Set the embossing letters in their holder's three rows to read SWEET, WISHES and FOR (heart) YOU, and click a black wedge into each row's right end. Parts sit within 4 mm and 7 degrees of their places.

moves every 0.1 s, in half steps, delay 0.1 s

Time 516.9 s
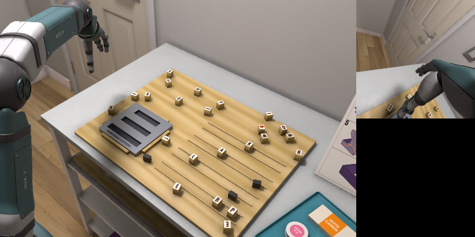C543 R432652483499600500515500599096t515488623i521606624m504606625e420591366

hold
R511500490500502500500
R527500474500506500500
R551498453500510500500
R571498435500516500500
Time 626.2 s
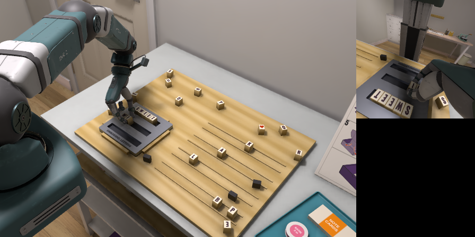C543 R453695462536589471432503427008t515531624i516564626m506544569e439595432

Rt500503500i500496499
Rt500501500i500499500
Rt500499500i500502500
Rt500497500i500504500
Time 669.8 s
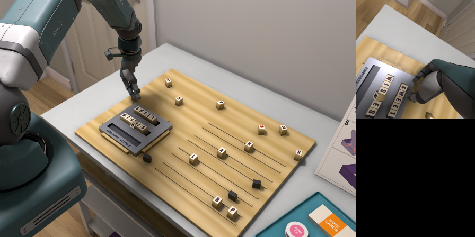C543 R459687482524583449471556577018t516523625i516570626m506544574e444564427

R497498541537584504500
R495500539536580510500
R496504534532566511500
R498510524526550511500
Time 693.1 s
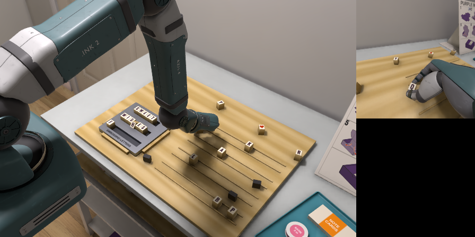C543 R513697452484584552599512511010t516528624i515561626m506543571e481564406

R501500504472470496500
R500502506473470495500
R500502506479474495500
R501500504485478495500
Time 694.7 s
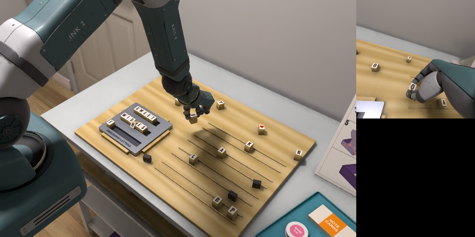C543 R502684452476595519589514543010t515527624i515561626m506543571e471547405

R365496504495478507500
R363496504494476505500
R361498505494474505500
R361500505494472505500
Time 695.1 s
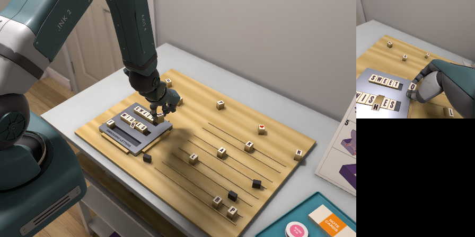C543 R474683452470595511580519557010t515527624i515561626m506543571e458543411

R361500505494472505500
R388504505494476505500
R428514504496486504500
R462522503499492501500
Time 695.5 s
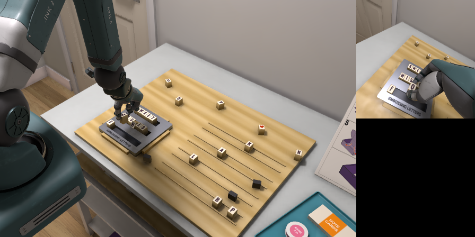C543 R449684452466594501568524570010t515527624i515561626m506543571e445542416

R484526504
R493526501
R496522501
R499516501
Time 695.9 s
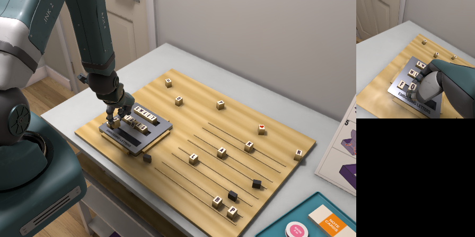C543 R446689452466594500566524571010t515527624i515561626m506543571e445547419

hold
hold
hold
hold
hold
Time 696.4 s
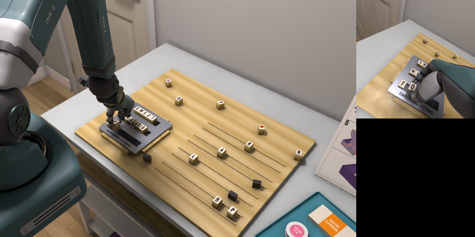C543 R446691452466594500566524571010t515527624i515561626m506543571e445548420

R497504506499498499500
R494508511499494499500
R497510511
R501510507501498499500
R500510500513500496500
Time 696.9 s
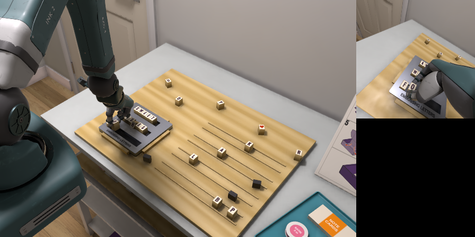C543 R445693454466594498564524573010t515527624i515561626m506543571e444550421

R495510494523502495500
R492510494523502495500
R493510498517500498500
R496506498510500499500
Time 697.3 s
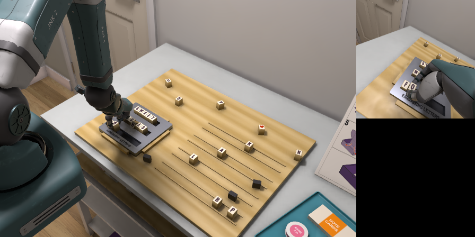C543 R444695454469594511565512575010t515527624i515561626m506543571e444555424

hold
R500500500
hold
Rt500503499i500498499
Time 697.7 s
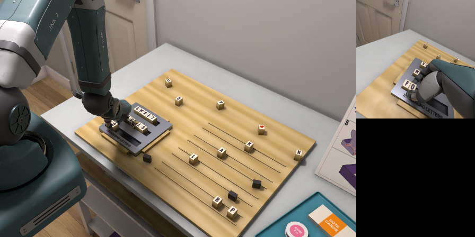C543 R444695454470594514565510575010t515527624i515561626m506543571e444556424

Rt500501500i500499500
Rt500499500i500501500
Rt500496500i500503500
Rt500495500i500505500
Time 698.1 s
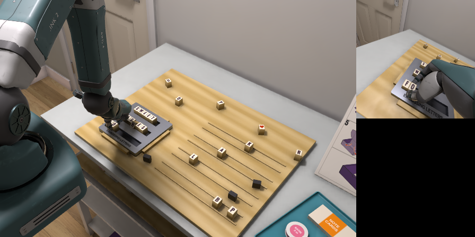C543 R444695454470594514565510575011t515526624i515562626m506543571e444556424

Rt500494500i499509500m500500502
Rt500499500i499507500
Rt500501500m500500502
R500496500i500501500m500500502
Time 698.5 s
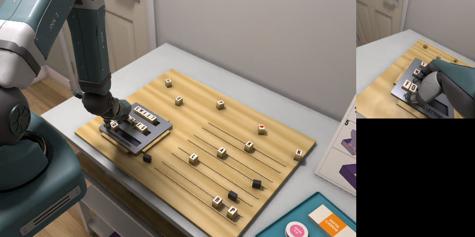C543 R444695454470594514565510575020t515522624i515570626m506543573e444556424

R500478500
R501462499
R507462496499500499500
R516470496500500497500
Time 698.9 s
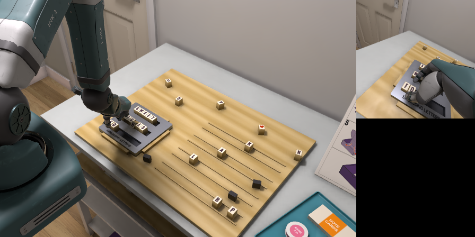C543 R444690454470594514565510575019t515523624i515570626m506543574e444550421

R536480492499500493500
R560486489498500489500
R590494480495500486500
R614498474494502481500
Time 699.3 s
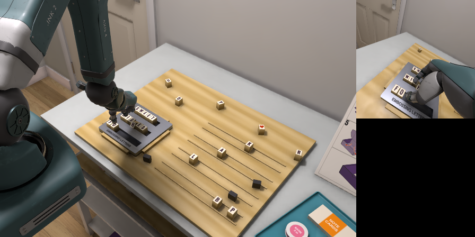C543 R454686452476596513566506575019t515523624i515570626m506543574e451546417

R627500473492500480500
R629500472491498478500
R627500470490498477500
R627500470488498478500
